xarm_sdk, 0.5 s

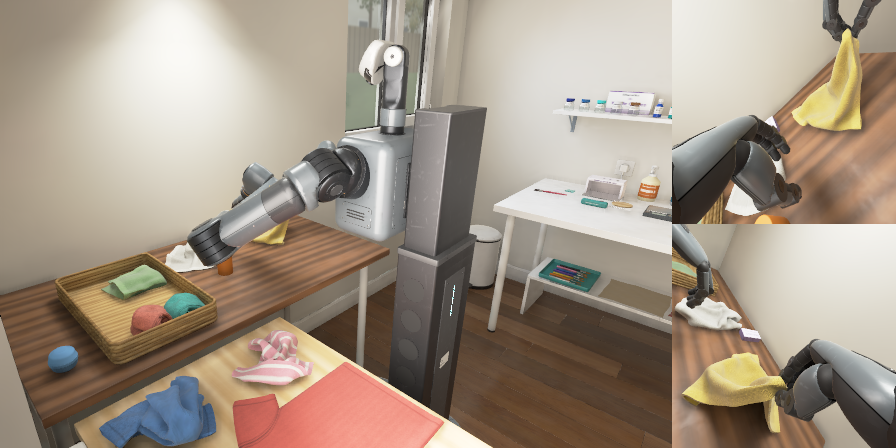R 590 -133 903, 17 12 -98, 82 53 21, 0, tips 17 41 121, 24 56 124, 6 57 123, -13 53 121. L 509 122 867, 1 0 -100, -98 18 -1, 44, tips 17 -16 124, 26 -77 125, 6 -77 125, -15 -78 121. Base. Camera -560 910 1378, 61 -70 -36, -75 -66 2
right.set_servo_cartesian([590.1, -133.2, 903.1, 167.9, -0.3, 122.6])
right.set_gripper_position(0)
right.move_thumb(16.6, 40.8, 121.5)
right.move_index(24.3, 55.7, 123.6)
right.move_middle(5.6, 56.6, 123.3)
right.move_ring(-13.1, 53.1, 121.1)
left.set_servo_cartesian([509.5, 122.4, 867.1, -179.5, -0.1, -100.5])
left.set_gripper_position(391)
left.move_thumb(16.7, -16.2, 123.7)
left.move_index(26.3, -76.7, 124.7)
left.move_middle(5.6, -77.0, 124.8)
left.move_ring(-15.3, -77.6, 121.0)
base.move(0.0, 0.0, 0.0)

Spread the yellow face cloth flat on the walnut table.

right.set_servo_cartesian([591.2, -132.7, 902.5, 168.2, -0.4, 122.8])
right.move_thumb(18.0, 48.1, 118.9)
right.move_index(24.3, 50.2, 121.7)
right.move_middle(5.6, 56.0, 123.0)
right.move_ring(-13.2, 53.0, 121.1)
left.set_servo_cartesian([510.0, 122.5, 866.8, -179.6, 0.0, -100.5])
left.move_thumb(16.7, -15.7, 123.7)
left.move_index(26.4, -76.3, 124.7)
left.move_middle(5.6, -76.9, 124.8)
left.move_ring(-15.4, -77.9, 121.0)
